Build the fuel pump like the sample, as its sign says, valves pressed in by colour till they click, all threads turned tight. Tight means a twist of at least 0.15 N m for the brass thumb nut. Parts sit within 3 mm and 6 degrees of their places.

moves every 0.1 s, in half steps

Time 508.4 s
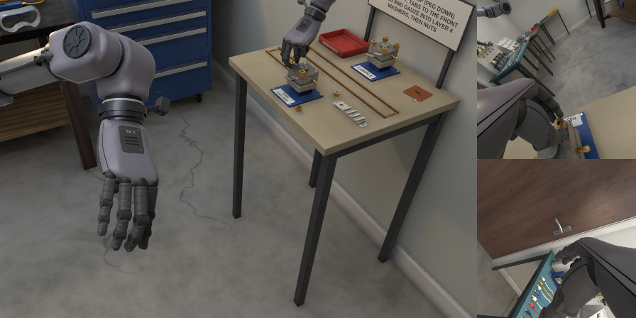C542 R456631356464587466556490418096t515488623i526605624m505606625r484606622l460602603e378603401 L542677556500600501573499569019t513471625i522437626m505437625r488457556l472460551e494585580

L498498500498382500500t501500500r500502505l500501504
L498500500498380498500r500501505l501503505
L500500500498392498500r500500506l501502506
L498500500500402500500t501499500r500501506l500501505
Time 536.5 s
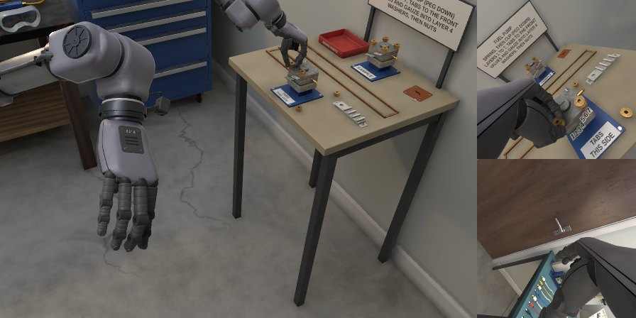C542 R456631356464587466556491418096t515488623i526605624m505606625r484606622l460602603e378603401 L542678555500600501402500479010t515465624i522440625m505440625r489460560l473462555e453589580

L500498498498594500500
L500498498496584500500r500499498l500499498
L502500498498568500500
L502500498498556500500t505470486r500499498l500499498
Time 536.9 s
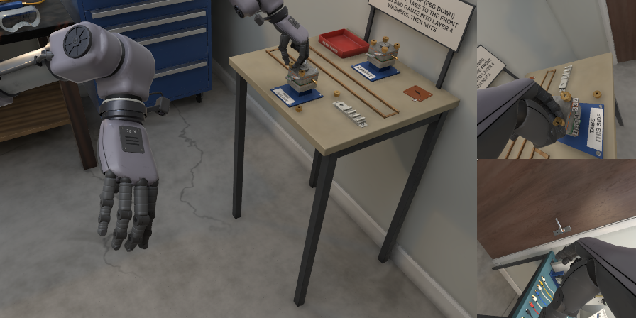C542 R456631357464587466556490418096t515488623i526605624m505606625r484606622l460602603e378603401 L542678556500600500408500539010t514465624i522440625m505440625r488459557l473461552e460581589

L502500498500552500500
L502498498500550500500
L502500498500550500500
L502500498500550502500
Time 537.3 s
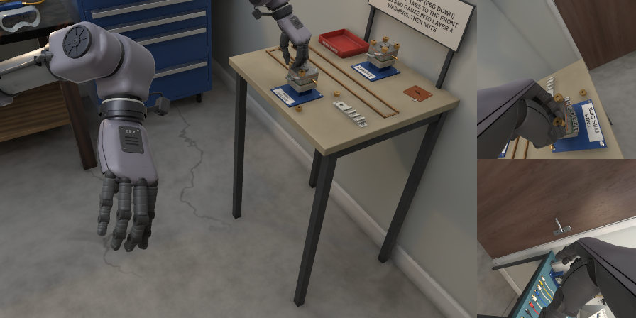C542 R456631356464587466556490418096t515488623i526605624m505606625r484606622l460602603e378603402 L541678556500600500425500566010t514465624i522440625m505440625r488458556l472460551e470574594

L500500498500550502500
L500500498500550502500
L500500498498552502500
L502500498498572502500
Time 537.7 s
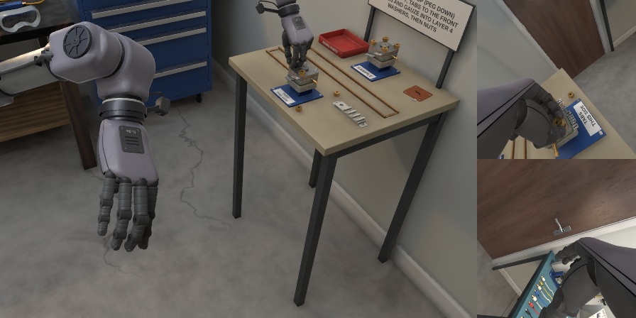C542 R456631356464587466556490418096t515488623i526605624m505606625r484606622l460602603e378603402 L542678556501600501457500590010t514465624i522440625m505440625r488458556l472460551e483569596

L502498496500598502500
L502498496500614502500
L500500496500618504500
L500500496500620504500t506469486m500515493r500499500l500499500
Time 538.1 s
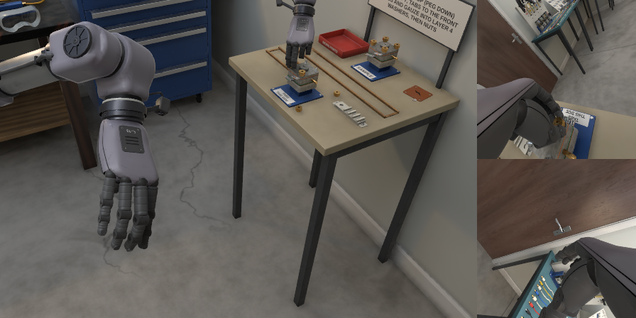C542 R456631357464587465556490418096t515488623i526605624m505606625r484606622l460602603e378604402 L542678556501600500522499598010t515465624i522440625m505441625r488458556l472460551e491579587

L500500496500620502500
L500500496500622502500
L500500498502620502500
L500500498504618502500t502469486m500513494
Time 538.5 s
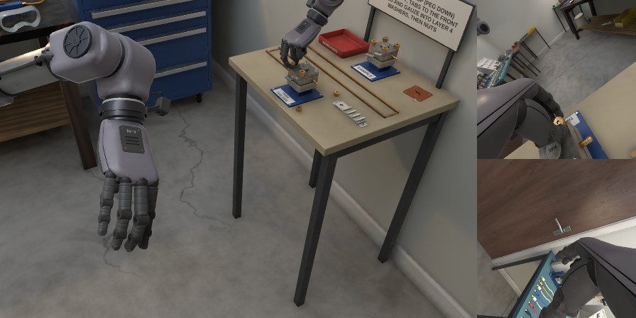C542 R456631356464587465556490418096t515488623i526605624m505606625r484606622l460602603e378604402 L542678556501600499593499538010t517465624i522440625m505442625r488457556l472459551e496593571

L498500498504618502500
L498498498504580504500
hold
hold
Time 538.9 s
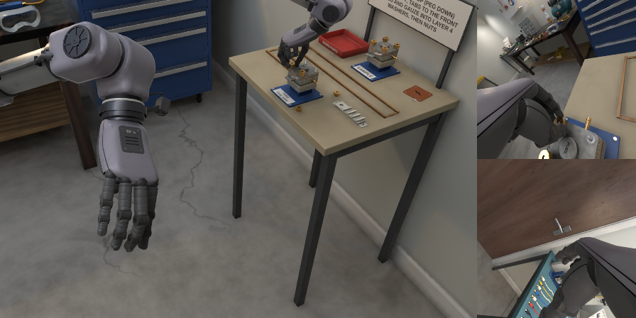C542 R456631356464587465556490418096t515488623i526605624m505606625r484606622l460602603e378603402 L542678556500600499598500481010t518465624i522439625m505442625r488457556l472459551e493601560

hold
L498498502t500474489i499513496m500511495
L500498502500496500500t500489496i500506498m500505498
L500498502500490500500t500501500i500499500m500500499
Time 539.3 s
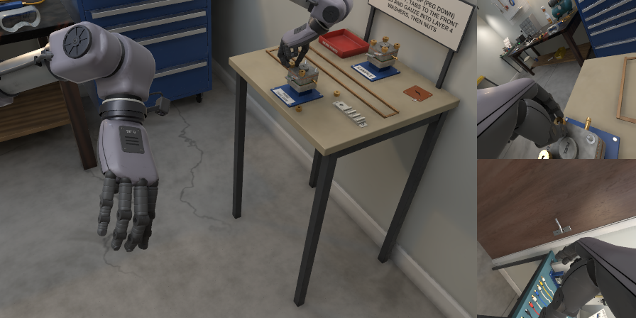C542 R456631356464587466556490418096t515488623i526605624m505606625r484606622l460602603e378603402 L542678556500600500598500482011t518465624i522439625m505441626r488457556l472459551e494601560

L498496502502478500500m500499500
L498498502502444500500i500499500
L498498502500410500500t500500499i500499500m500499500
L500498504498390500500t500501500i500498500m500498500
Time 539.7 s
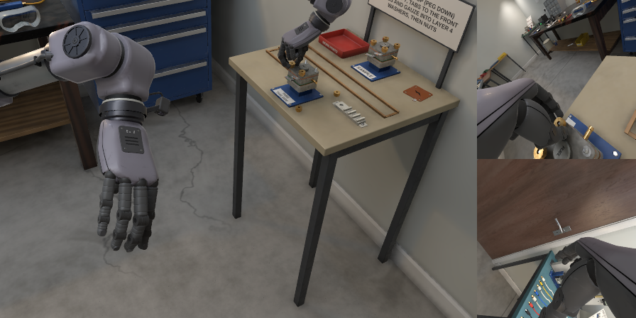C542 R456631356464587466556490418096t515488623i526605624m505606625r484606622l460602603e378603401 L542678556500600501598500520015t517468625i522438625m505439626r488457556l472459551e496596566

L498498502498386500500t501503500i500496500m500496500
L498498498498386500500t501503500
L498498498498388500500t500503500i500499500m500497500r500501501l500500501
L500498500498386498500t498501500r500502505l500501504
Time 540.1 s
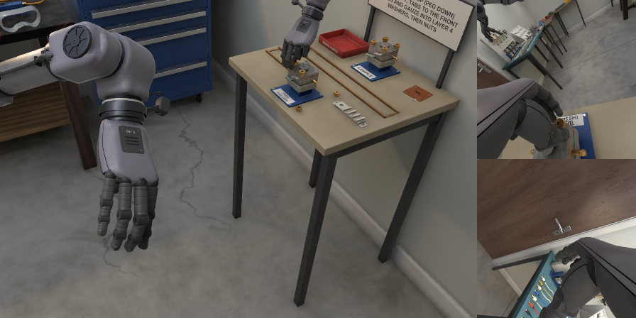C542 R456631356464587466556490418096t515488623i526605624m505606625r484606622l460602603e378603401 L542678556500600501552500586022t518471625i522434625m505435626r488457556l472459551e493583583

L500500500498386498500r500501505l501503506
L500500498498386498500t498499500r500501505l501502506
L498502498500388500500r500501505
L498502500500410498500t499500500r500501505l500500503
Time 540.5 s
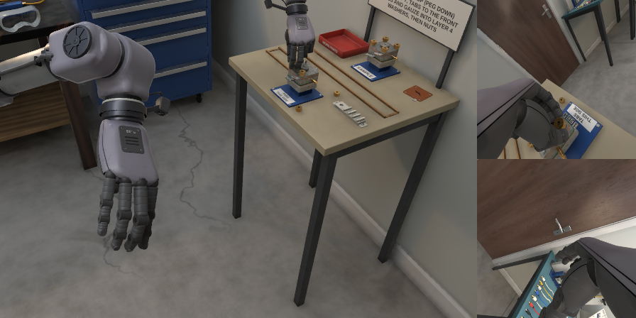C542 R456631356464587466556490418096t515488623i526605624m505606625r484606622l460602603e378603401 L542678556499600501483499598022t516471625i522435625m505435626r488459561l473462557e486570595

L500502498498436498500t499500500
L502500498498448498500
L500500498500450498500
L502500498500460496500
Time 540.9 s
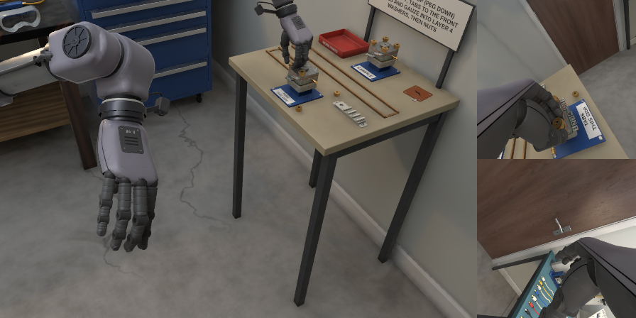C542 R456631356464587466556490418096t515488623i526605624m505606625r484606622l460602603e378603401 L541678556499600500436499577021t515471625i522435625m505436625r489460566l473462560e476571596

Lm500499500
L504500498500494498500
hold
Lm500497501
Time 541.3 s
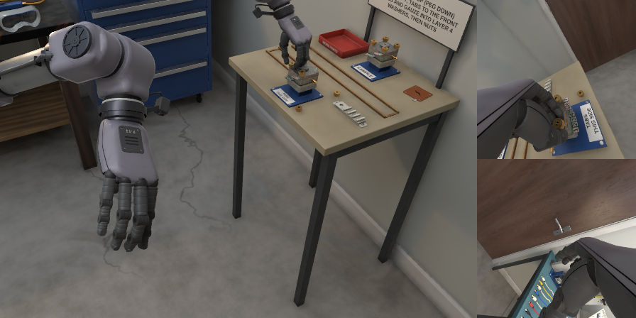C542 R456631356464587466556490418096t515488623i526605624m505606625r484606622l460602603e378603402 L542678555500600500429500570020t515471625i522435625m505437624r489460566l473462560e472573595

hold
L500500500t500496500i500503500m500501501
L500502500500502500500t500494500i500505500m500503501
L498502498500508500500m500504501
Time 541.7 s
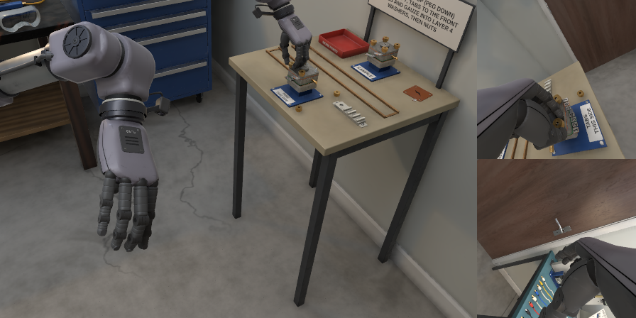C542 R456631356464587466556490418096t515488623i526605624m505606625r484606622l460602603e378603402 L542678555500600500430500571015t515468625i522438625m505439625r489460566l473462560e472573595

L498502500500516500500t500499500i500505500m500502500
L498502500500528502500i500505500m500500499
L500502502502540502500i500505500m500500499
L500500502500550500500t502480493i499508497m500510496r500500499l500500499
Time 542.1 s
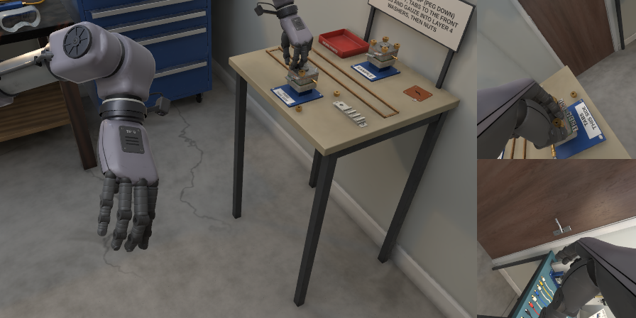C542 R456631356464587466556490418096t515488623i526605624m505606625r484606622l460602603e378603402 L541679555500600500444500583014t515469625i521441626m505439625r489460566l473462560e479570596

L500498502500558500500t504460480i499518491m500520491r500500497l500500497
L500498502500564500500t508447464i498528484m500527484
L502498500500566502500t506450466i498526486m500527484r500500497
L504496502498568502500t506452467i498523488m500528483r500500497l500500498
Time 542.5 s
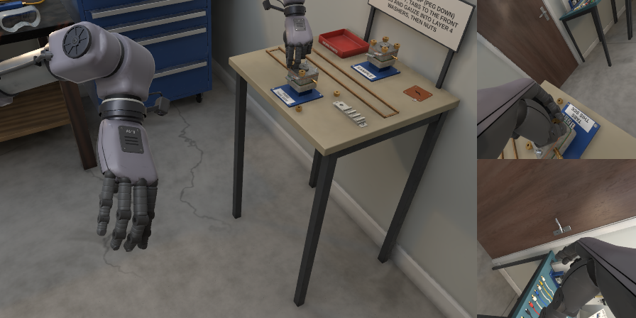C542 R456631356464587466556490418096t515488623i526605624m505606625r484606622l460602603e378603402 L541679556500600500491500600005t517463623i521446623m505440625r489459562l473462557e486571594

L506496500500568502500l500500498
L506496500500566500500r500500497l500500498
L504498498500542500500t505453467r500499497l500500498
L504498498500518500500
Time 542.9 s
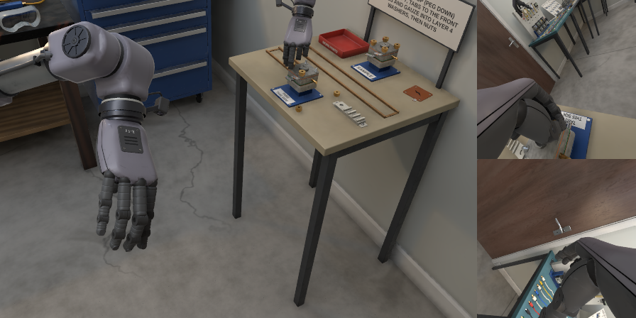C542 R455631356464587465556490418096t515488623i526605624m505606625r484606622l460602603e378603402 L540679556500600499526501597000t520458622i521449622m505440625r488459559l473462554e490578588

L512496497t504456468i498520489m500528483r500499497l500499498
Lr500499498l500499498
Lt503463477i499517492m500523488
L512496497t500485493i499507497m500509496r500500501l500501500
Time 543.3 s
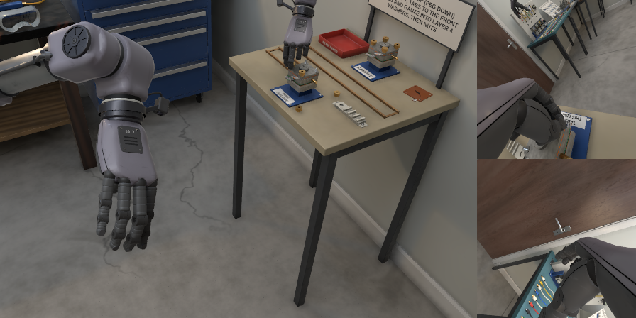C542 R455631356464587466556490418096t515488623i526605624m505606625r484606622l460602603e378603402 L540679556500600499528501596000t521458622i521449623m505440625r488458556l473461552e490578588

L514494497t500501500i500500499m500501500l500501501
L514492497t499501500m500499500
L512492497i500499499l500500501
L512492497502498500500t498500499m500500499
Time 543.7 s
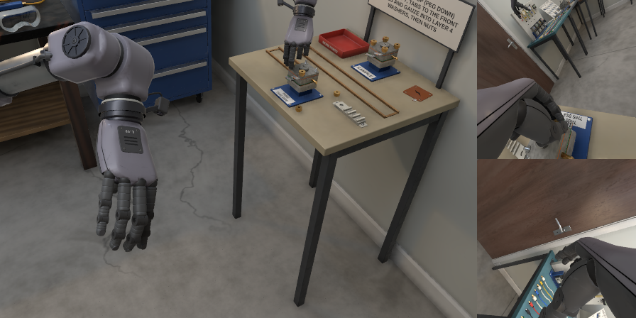C542 R455631356464587466556490418096t515488623i526605624m505606625r484606622l460602603e378603402 L540678556500600500528501596004t521461623i521447623m505438626r488458558l473462553e491578588

L510492497502496500500t498502499i500498500m500498499
L510494497500490498500t497508500i501493501m500494499r500501502l500500502
L510496497500480498500t494511501i501488501m500493499r500501505l500501504
L506502500500448500500t492512502i501488502m500496500r500501506l500501504
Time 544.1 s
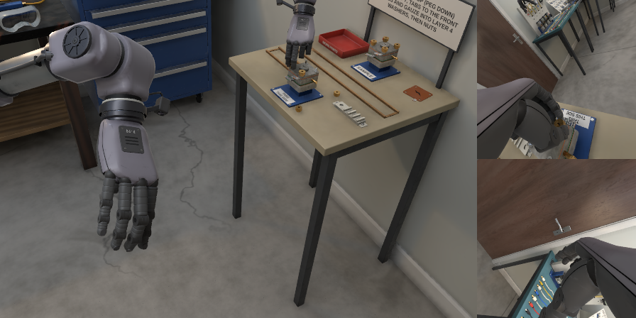C542 R456631356464587466556490418096t515488623i526605624m505606625r484606622l460602603e378603402 L542677556500600500517500599020t518470623i522437624m505432625r489459561l473462556e490576589

L502506498500420500500t492509501m500501500r500501505l500500504
L496504502500436500500t498502501i500499501r500501504
Lt501498500
L502500500500494500500
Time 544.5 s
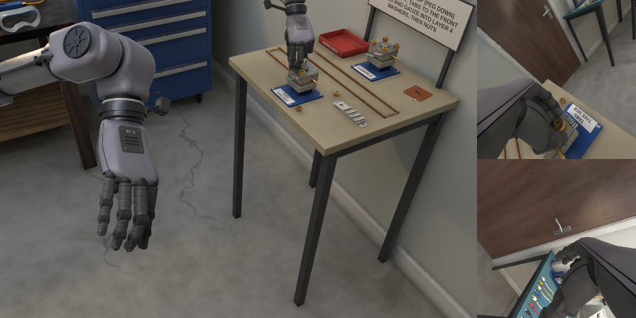C542 R456631356464587466556490418096t515488623i526605624m505606625r484606622l460602603e378603402 L542678556500600500482500598025t514474624i522434625m505434625r489460566l473462559e487570594

Lt501498500
hold
Li500501500
L498502500500502500500t500497500i500505500m500504500
L496502500500504500500t500496500
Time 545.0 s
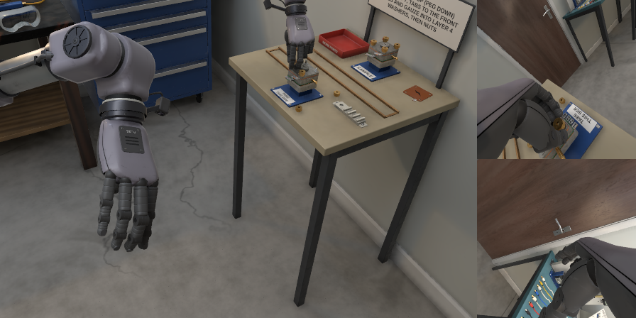C542 R456631356464587466556490418096t515488623i526605624m505606625r484606622l460602603e378603402 L542678556500600500482500598020t515471624i522436625m505436625r489460566l473462559e487571594

L498502500500512500500t500496500i500505500m500504500
L500500500500520500500t500496500i500505500m500504500
L500500500500534500500t500496500i500505500m500504500
L500500500500548500500t500501500i500501500m500505500
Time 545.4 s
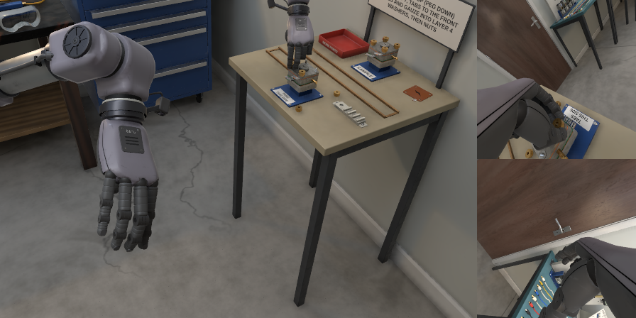C542 R456631356464587466556490418096t515488623i526605624m505606625r484606622l460602603e378603402 L541678556500600500502500600014t515469625i521441626m505439625r489460566l473462559e488573592

L502500502500556500500t502483494i499509496m500508496r500500499l500500499
L500500502500558500500t504466484i499517492m500515492r500500497l500500497
L500500502502558500500t505461480i498520491m500516490
L500500502502554502500m500517491r500500497
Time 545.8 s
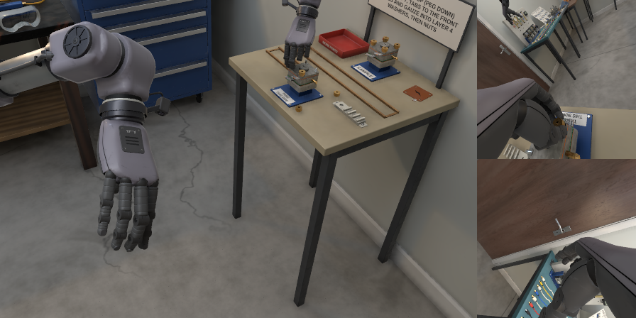C542 R456631356464587465556490418096t515488623i526605624m505606625r484606622l460602603e378603402 L542679556500600500542500591009t517466623i521442625m505441624r489460563l473462556e492580586

L500498500500536502500t504459477i498522489m500519489r500500497l500500498
L500498500t504456473i498525487m500521487l500500498
Lt504453469i498528486m500523486r500500497l500500498
Lr500499497l500499498
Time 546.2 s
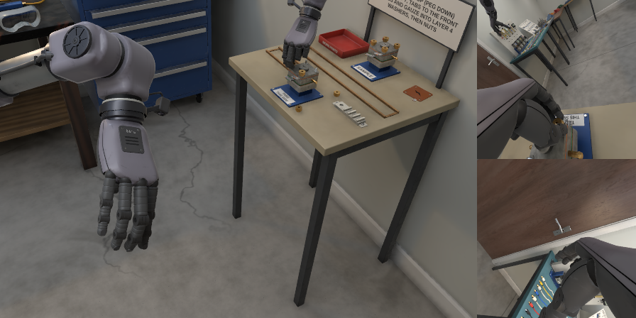C542 R456631356464587466556490418096t515488623i526605624m505606625r484606622l460602603e378603402 L541679556500600500552501586008t518465623i521442625m505442624r489460560l473462555e493583583

L500498500500504500500t503453469l500499498
L502500500500524500500r500499498l500499498
L504500498500546498500t503457474i498519490m500523487r500499498l500499498
L506498496500540498500t506454469i498519489m500527483
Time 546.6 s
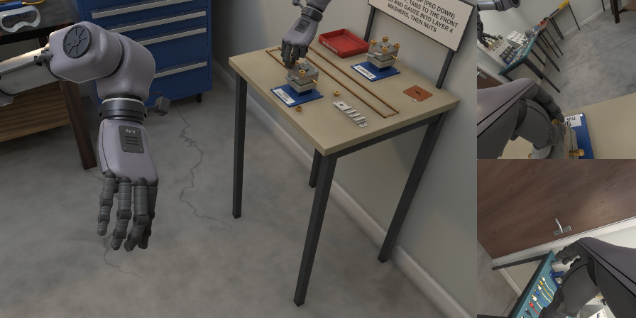C542 R456631356464587466556490418096t515488623i526605624m505606625r484606622l460602603e378603402 L541679557500600500568500573006t515464623i521447624m505440625r488459557l472461552e494586580

Lr500499499l500499499
Lr500498499
hold
L505498494500504500500
L505498494500526500500
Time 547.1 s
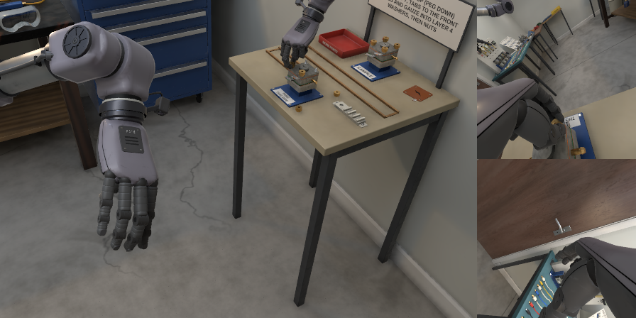C542 R456631357464587466556490418096t515488623i526605624m505606625r484606622l460602603e378603402 L541679557499600500571500570006t516464623i521447623m505440625r488457556l472460551e495587578

L505498494500548498500
L505498494500540498500
hold
hold
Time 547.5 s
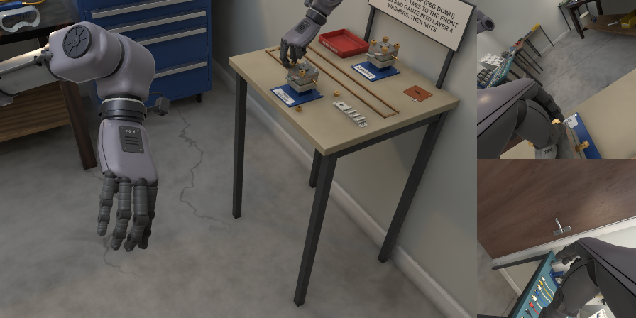C542 R456631357464587466556490418096t515488623i526605624m505606625r484606622l460602603e378603402 L541679557500600500586500552006t516464623i521447623m505440625r488457556l472460551e496591573

L503500494500528500500
L503500494500552500500
L503498494500542500500
hold
